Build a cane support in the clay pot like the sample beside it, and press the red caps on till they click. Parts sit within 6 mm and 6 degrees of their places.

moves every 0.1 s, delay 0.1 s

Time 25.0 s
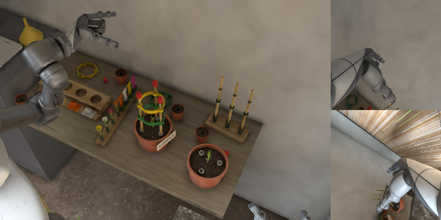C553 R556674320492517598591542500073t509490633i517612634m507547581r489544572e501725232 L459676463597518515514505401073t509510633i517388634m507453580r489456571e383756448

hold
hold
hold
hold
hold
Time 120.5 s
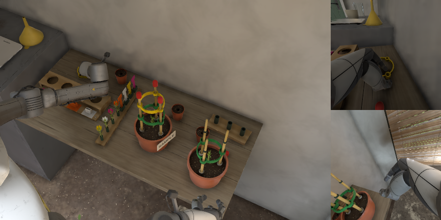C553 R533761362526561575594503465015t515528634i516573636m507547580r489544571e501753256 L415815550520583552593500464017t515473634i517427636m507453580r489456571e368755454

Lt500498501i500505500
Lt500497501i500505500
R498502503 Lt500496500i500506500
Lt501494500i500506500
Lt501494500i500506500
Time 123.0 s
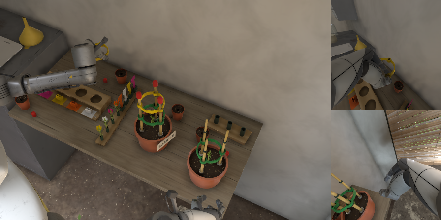C553 R533761362526561575594503465015t515528634i516573636m507547580r489544571e501753256 L436757518544583535561501421006t516467634i517439636m507451568r489454561e341746460

L525468464499518500500t501482495e537490512
L526471463499518500500t501482495e540490512
L528474462499518499500t501482495e546491511
L529476462499519499500t501482494e550491510
L530479461499519500500t501482494e554491510
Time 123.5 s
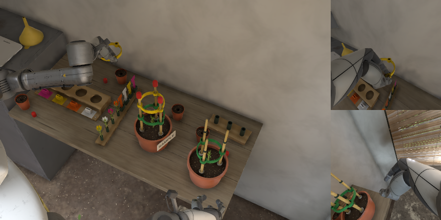C553 R533761362526561575594503465015t515528634i516573636m507547580r489544571e501753256 L450741498552583519534500406006t516467634i517439636m507451568r489454561e344742464

L531481461499519500500t501482494e558490509
L532482460499519499500t501482495e561490507
L532484460499519499500t501482495e563489506
L532486459499519500500t501482495e566489504
L533488459499519500500t501482495e568488502
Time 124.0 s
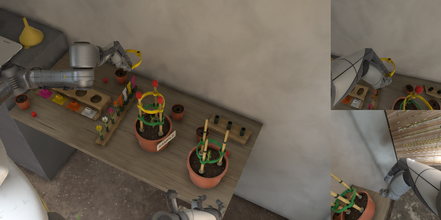C553 R533761362526561575594503465015t515528634i516573636m507547580r489544571e501753256 L467731476555583501501501400006t516467634i517439636m507451568r489454561e355739466

L534489459499518499500t501482495e570488499
L534491459499518499500t501482495e571487496
L534492460499518499500t501482495e571486494
L535493460499517499500t501482495e572485491
L535495459499516499500t501482494e573485488
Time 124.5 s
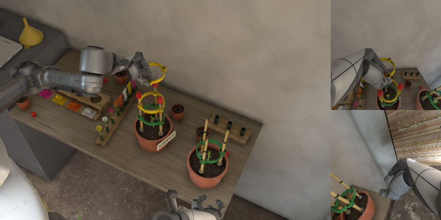C553 R533761362526561575594503465015t515528634i516573636m507547580r489544571e501753256 L486725453553583484470501405006t516467634i517439636m507451568r489454561e372736467

L536496459499516499500t501482494
L536498459499516500500t501482494
L537500460499515500500t501482495
L537502460499514499500t501482495e569484476
L538505461499514499500t501482495e566484473
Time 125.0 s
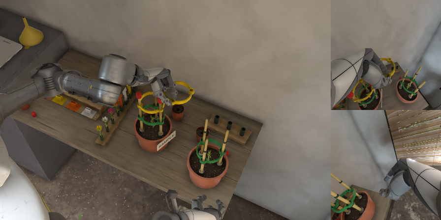C553 R533761362526561575594503465015t515528634i516573636m507547580r489544571e501753256 L506723430546584470445500417006t516467634i517439636m507451568r489454561e391733463

L538509462499513499500t501482495e564486470
L537514463499512499500t501482495e562488466
L534518467499510499500t501482495e558490465
L531519473499508499500t501482495
L523518481499505499500t501482494
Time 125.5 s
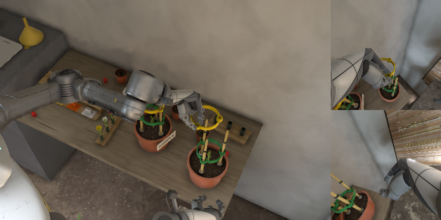C553 R533761362526561575594503465015t515528634i516573636m507547580r489544571e501753256 L525729411538584460428499430006t516467634i517439636m507451568r489454561e407731455

L515515488t501482494
L507510495t501482494
Lt500488497i502513495
Lt500492498i501509497
Lt500492498i502509497
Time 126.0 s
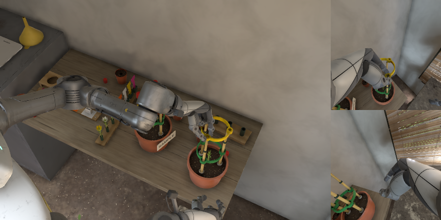C553 R533761362526560575594503465015t515528634i516573636m507547580r489544571e501753256 L531734406537583459426500433006t516468634i517439636m507451568r489454561e412733450

Lt500491498m500500501
Lt500491498
Lt500491498i501509497
L499502501501499499500t501491498
L499502501502497499500
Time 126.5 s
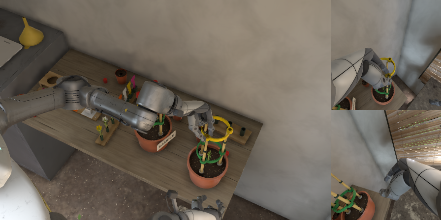C553 R533761362526561575594503465015t515528634i516573636m507547580r489544571e501753256 L531734406537583459426500432007t515468635i518439636m507451569r489454561e412733450

L498502501502496500500e532484481
L498501501501496500500e532480484
L498502501501496499500e532479485
L498503501502496499500
L499503501502497500500e532484481
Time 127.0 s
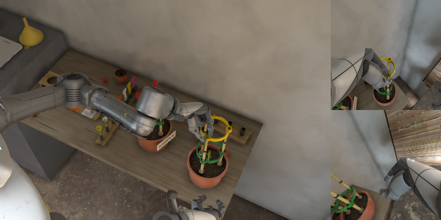C553 R533761362526561575594503465015t515528634i516573636m507547580r489544571e501753256 L531735406540584464431502428007t515468635i517439636m507451569r489454561e413731451

L499505501501498500500e532487479
L499507502e530490479
L498510501e529493478
L498513501
L499518501
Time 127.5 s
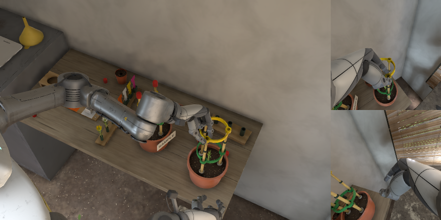C553 R533761362526561575594503465015t515528634i516573636m507547580r489544571e501753256 L531738406542585467433504426007t515468635i517439636m507451569r489454561e413731451

L499525501
L499530502
L499529501
L499522501e526499478
L498513501
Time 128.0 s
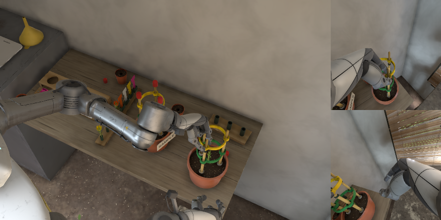C553 R533761362526561575594503465015t515528634i516573636m507547580r489544571e501753256 L531750406541585467433504426007t515468635i517439636m507451569r489454561e410738449

hold
L498501501
hold
hold
L499502501t501495499i501505499
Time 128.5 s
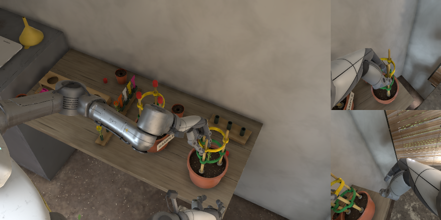C553 R533761362526560575594503465015t515528634i516573636m507547580r489544571e501753256 L531752406542585467433504426007t515468635i517439636m507451569r489454561e409739449

L499503501t500499500i500501500
Lt500501500i500499500
Lt500501500
Lt500501500i500499500
Lt500501500i500499500
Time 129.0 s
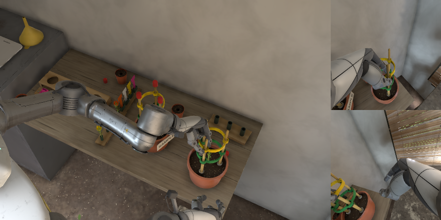C553 R533761362526560575594503465015t515528634i516573636m507547580r489544571e501753256 L531753406542585467433504426010t515470635i517437636m507451569r489454561e409739449

Lt499505499i499495499
L498499502t499507499i499489499m500500502r500502505
L495490504t499509500i499486500m500503505r500503507
L492480508499499500500t498509500i499486500m500501504r500502508
L486474515499498500500i500491500m500501507r500501506
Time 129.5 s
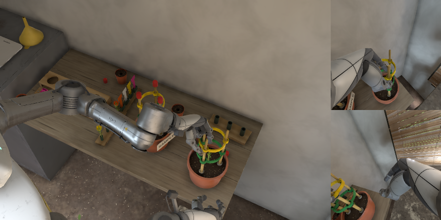C553 R533761362526561575594503465015t515528634i516573636m507547580r489544571e501753256 L530750407542585467433504426023t514478634i516425636m507453572r489457566e409738449

L480472522500496500500m500500507e521478499
L473474530500495499500t500499500i500498500r500500502e513480504
L468477537499494499500e507483506
L464480542498492499500e503487506
L463483543498491499500t500499500e502488506
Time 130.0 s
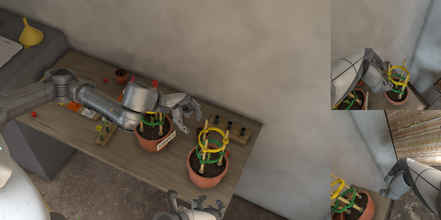C553 R533761362526560575594503465015t515528634i516573636m507547580r489544571e501753256 L520737419545584470439505421029t513481634i516418635m507453579r489457571e401734458

L463486544499491499500e501489505
L463489544499491499500e501489505
L463492545499490499500e500491505
L463494545498490499500e501492504
L462497545498489499500e501493503
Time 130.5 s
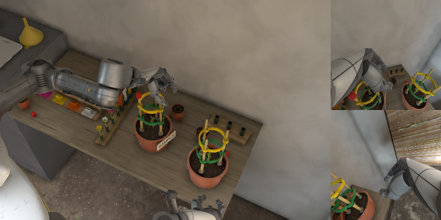C553 R533761362526560575594503465015t515528634i516573636m507547580r489544571e501753256 L502729440551583476452505412028t513481634i516418635m507453580r489457571e382732467

L461500545499489498500e499495503
L461505545499489498500e498497502
L461510545498489498500e499499500
L463517543498489498500e499503498
L464524541499489499500e500507496
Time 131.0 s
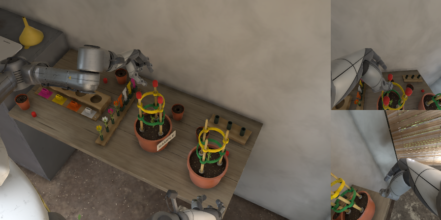C553 R533761362526560575594503465015t515528634i516573636m507547580r489544571e501753256 L481729465558580486472503404028t513481634i516418635m507453580r489457571e360733470

L465529539499489499500e501510495
L466533537499489498500e501512493
L467536535499489498500e502514492
L467537535499489498500e504514492
L468539534499490499500e505515492
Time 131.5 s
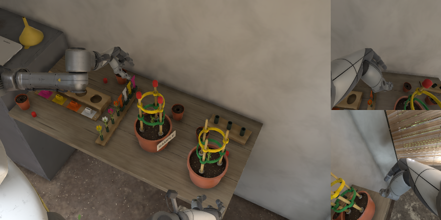C553 R533761362526561575594503465015t515528634i516573636m507547580r489544571e501752256 L464744484562579496491503400028t513480634i516418635m507453580r489457571e340738465

L468540533499490499500e506515492
L468540532499490498500e506515492
L469540532499491498500
L470540531499492499500
L470541531500493499500
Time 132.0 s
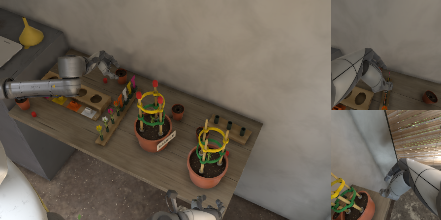C553 R533761362526561575594503465015t515528634i516573636m507547580r489544571e501753256 L448763501564577505507501400028t513480634i516418635m507453580r489457571e326744458

L470541531500494499500e507512494
L470541531e506508496
L470541531500498500500e506507496
L470542531e507508496
L471542531e508508497
